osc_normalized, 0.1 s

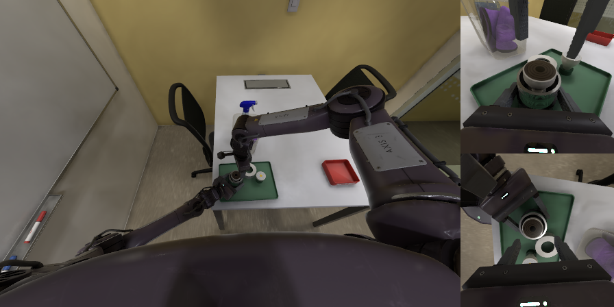R 479 -82 121, 0 0 -100, 99 17 0, 69. L 468 -64 29, 58 -69 -42, -77 -64 0, 79. Base. Head -5 56. Camera 127 -5 784, 56 -5 -83, -8 -100 0

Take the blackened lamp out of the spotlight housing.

[-0.016, 0.027, -0.056, 0.000, 0.000, 0.000, -0.26, 0.000, 0.000, 0.000, 0.000, 0.000, 0.000, -0.19, 0.000, 0.000, 0.000, 0.000, 0.000]
